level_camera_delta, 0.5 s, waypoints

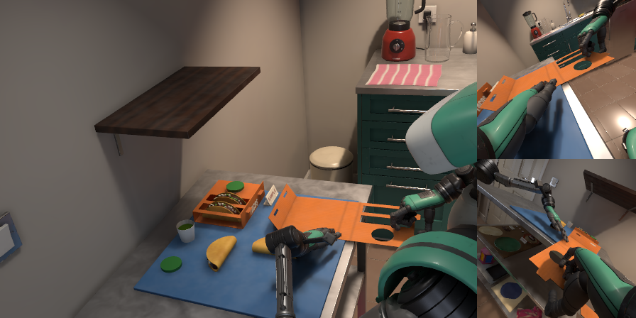R 364 824 1050, -35 93 -15, -94 -34 6, 31, tips 16 16 107, 16 79 108, 6 44 75, -10 40 66, -22 39 60. L 129 838 980, 30 95 4, -34 15 -93, 30, tips 56 -104 74, 27 -143 97, 5 -154 102, -18 -146 96, -40 -122 85. Base. Camera 827, -5 46 89, 99 12 0

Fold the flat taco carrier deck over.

R493499504500500500501t500499501i500499500m500500501r501500500l500500500 L501504499497501500500t500500500i500500500m499500500r502506507l500500500 B500500500
